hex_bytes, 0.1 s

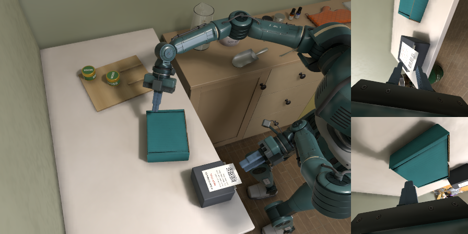R -41 848 666, -15 81 -56, 96 -1 -27, 0. L 264 853 438, -80 50 -33, 48 87 14, 36. Base. Camera 961, 3 80 59, 100 -4 0

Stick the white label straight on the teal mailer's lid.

800800800800800800FF17FE80E819800800800AD4800800800
